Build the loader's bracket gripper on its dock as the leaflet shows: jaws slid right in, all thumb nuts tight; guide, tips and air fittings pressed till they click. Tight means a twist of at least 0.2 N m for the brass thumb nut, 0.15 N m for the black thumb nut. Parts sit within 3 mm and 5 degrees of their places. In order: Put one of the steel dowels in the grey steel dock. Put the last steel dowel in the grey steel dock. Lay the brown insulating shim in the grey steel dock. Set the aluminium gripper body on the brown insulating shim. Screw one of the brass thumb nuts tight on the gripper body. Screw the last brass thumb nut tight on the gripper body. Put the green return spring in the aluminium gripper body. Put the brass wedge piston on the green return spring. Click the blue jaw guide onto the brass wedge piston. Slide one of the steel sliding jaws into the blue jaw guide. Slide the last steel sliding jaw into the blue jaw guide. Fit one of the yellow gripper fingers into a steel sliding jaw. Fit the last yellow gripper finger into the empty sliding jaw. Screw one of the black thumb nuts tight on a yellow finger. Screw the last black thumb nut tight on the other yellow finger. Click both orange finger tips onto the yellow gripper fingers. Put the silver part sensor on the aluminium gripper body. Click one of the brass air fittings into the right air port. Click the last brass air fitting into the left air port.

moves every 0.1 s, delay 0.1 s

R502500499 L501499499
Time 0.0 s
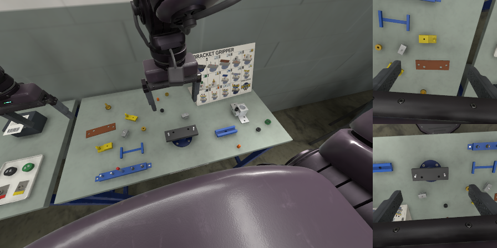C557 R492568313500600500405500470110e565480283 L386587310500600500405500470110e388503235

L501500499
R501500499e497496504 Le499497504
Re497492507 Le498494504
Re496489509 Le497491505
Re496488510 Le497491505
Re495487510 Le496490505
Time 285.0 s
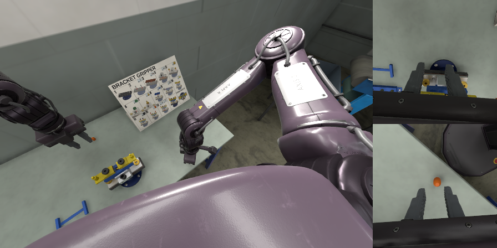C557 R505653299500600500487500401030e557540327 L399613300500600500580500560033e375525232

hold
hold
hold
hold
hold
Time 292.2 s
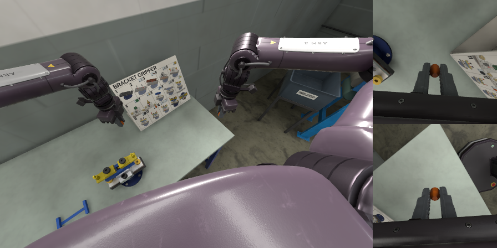C557 R542614342499600500513500401015e604529305 L427622332500600500507500600015e395528271

R506496507 L543475499500498500500e525478513
L539478498e524482512
L530486498e518491510
L519495498500500499500
L508499499
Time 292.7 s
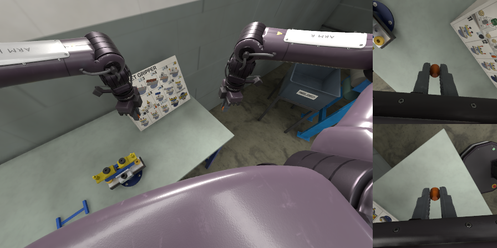C557 R544613345499600500513500401015e604529304 L448612332499600500505500600015e404521276

hold
hold
L500499498
hold
hold
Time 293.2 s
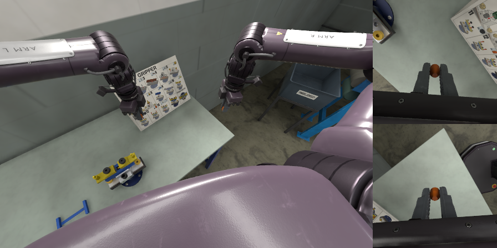C557 R544613345500600500513500401015e604529304 L449612332500600500505500600015e405521276

L498500499
R499499498 L497500499
hold
hold
hold
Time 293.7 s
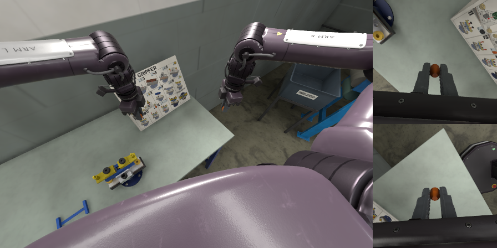C557 R544613345500600500513500401015e604529304 L449612332500600500505500600015e405521276

hold
B499499506
B497496517
B496493530
B494490542
B493487551
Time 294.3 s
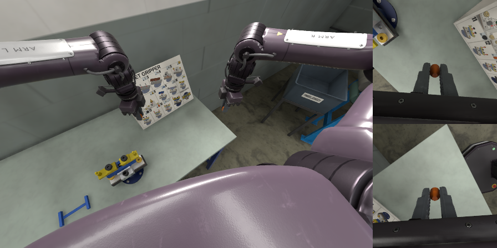C557 R544613345499600500513500401015e604529306 L449612332500600500505500600015e404521274

B492485560
B491484567
B490483572
B490483574
B490482575
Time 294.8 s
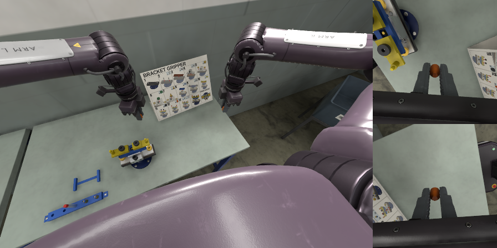C557 R544613345500600500513500401015e604529304 L449612332500600500505500600015e404521276

B491482573
B491483570
L500500499 B491485565
B492486557
B494488548
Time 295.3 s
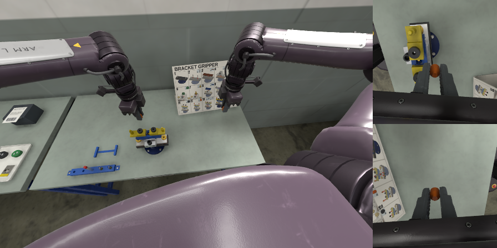C557 R544613345500600500513500401015e603529306 L449612332500600500505500600015e404521274

B495491537
B496494526
B498497514
hold
hold
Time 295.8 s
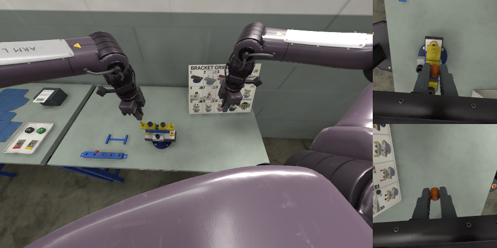C557 R544613345500600500513500401015e604529305 L449612332500600500505500600015e404521276

hold
hold
hold
R489499496500501500500 L496498496500499500500
R477498493500502500500 L493497495e498495496
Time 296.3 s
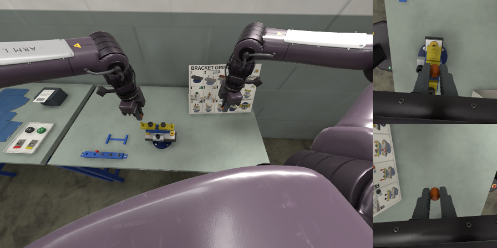C557 R542613344499600500513500401015e603529305 L448612332500600500504500600015e404521276

R466497490500502500500 L493498496e500492496
R457497488500503500500e468482518 L496501498e503495500
R453497488500504500500e462480519 Le503498501
R453497487500504500500e462487519 L500500499
R453497487500503500500e461493518
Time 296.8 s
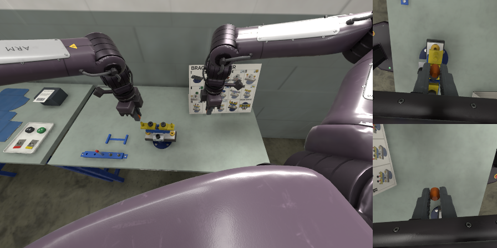C557 R520612339500600500506500400015e587521314 L447612331500600500504500600015e405518275

R452497487500503500500e459495517
R452497487500504500500e458498515
R452497487500504501500e457496511
R454498487500503501500e457497508
R457498488501503500500e456492503
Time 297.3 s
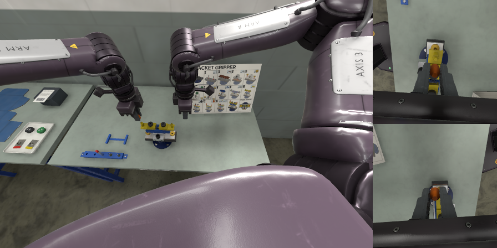C557 R492611332500600500499500400015e564518321 L447612331500600500504500600015e405518275

R465500489500503500500e463493500
R476502492500502500500e474498500
R488503496
R498502499 L502499499501499500500
R502501499500500501500
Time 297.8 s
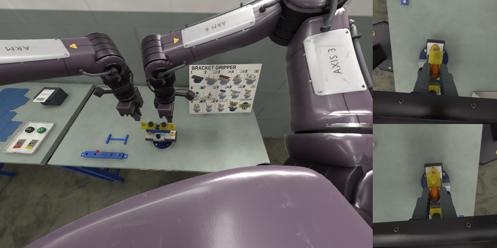C557 R483612329501600500497500400015e552516321 L447612331500600500504500600015e405518274

L501499499500500500500
hold
hold
R500507500 L499507499
R501513501 L499514500
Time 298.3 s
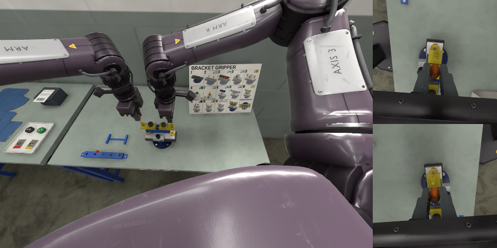C557 R483613329500600500497500400015e552517322 L447613331500600500504500600015e404519275

R501515501 L499515500
R502513501 L499513500500500499500
R502509500 L499509499
R500505499 L500506498
R500504498 L500504498
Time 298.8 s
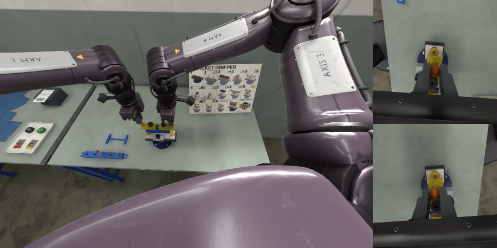C557 R483620330500600500497500400015e551521323 L446620332501600500504500600015e404522276

R501504499 L500503499
R501502499 L501502499
hold
hold
R500503499 L501503499
R500505499 L501505499
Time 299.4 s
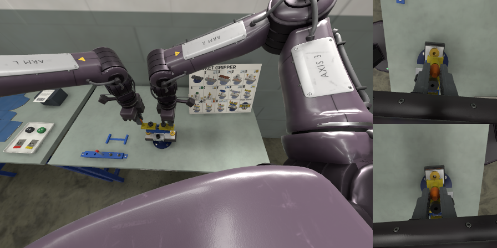C557 R483621330500600500497500400015e551522324 L446621332501600500503500600015e404523277

R500506499 L501508499
R500507500 L501510499
R500509500 L502512499
R500510499 L502514499
hold
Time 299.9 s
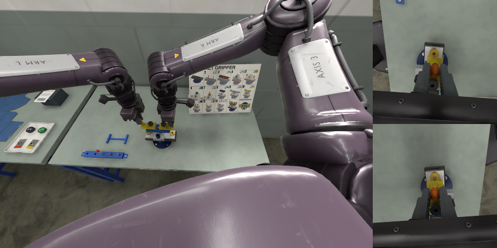C557 R483623331500600501496501400015e550523325 L446621333501600501503499600015e403524278

L502514499
hold
hold
R500507500 L503514499
R500508500 L503515499
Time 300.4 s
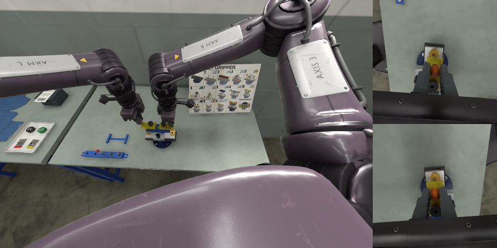C557 R483623332500600501496501400015e550523326 L445622333501600501503499600015e403524279

R500509500
hold
hold
R500507500 L501509498
R500505500 L500503498
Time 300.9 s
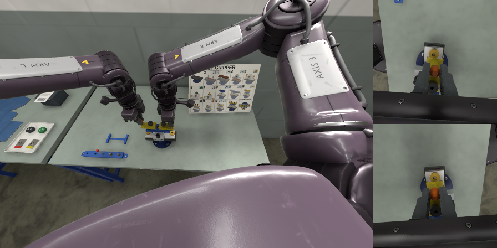C557 R482623332500600500497500400015e550523326 L446623333500600501503499600015e403525279

R500503499 L499500498
R500501499 L499497498500500500516
hold
L499497498
hold
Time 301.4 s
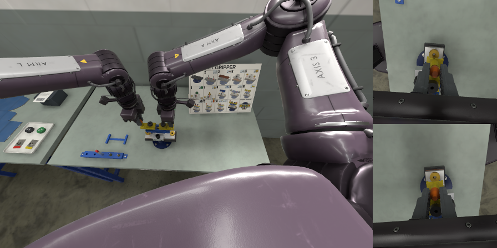C557 R483623330500600500497500400015e550523324 L446622332500600500503500600029e403524276

L500499499500504500500
L501500499500522500500e507493502
L502500499500541500500
L501499499500549500500
L501500499500551500500
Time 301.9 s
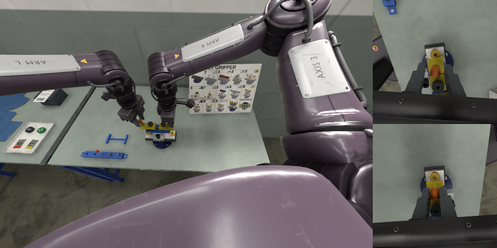C557 R483623330500600500497500400015e550523324 L446622332501600500545500590031e406520276

L501500499501551500500
L501500499501551500500e507494502
L501499499500551501500e504500503
L501500499500547501500
L501500499500529500500
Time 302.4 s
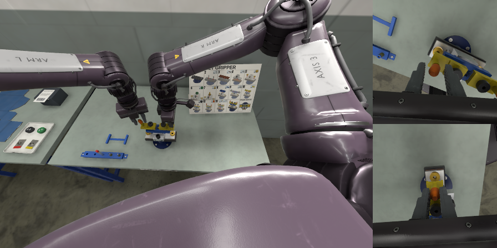C557 R483623330500600500497500400015e550523324 L446622332500600500599500514031e408517277

L501499499500510500500
hold
L500500499
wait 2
L500500500
hold
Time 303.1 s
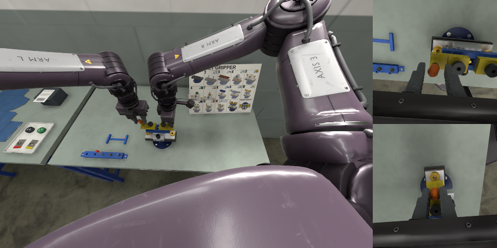C557 R483623330500600500497500400015e550523324 L446622332500600500600500497031e409516277

hold
hold
R501501499 L501500499500500500469
hold
hold
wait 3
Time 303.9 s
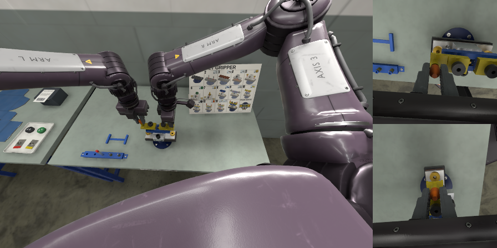C557 R483623330500600500497500400015e551523324 L447622332500600500600500497015e409516277

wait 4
R501502499 L500501499
R501504499 L500503499
R500505499 L500505499
R500506499 L501506499
R500506499500500500500 L501507499
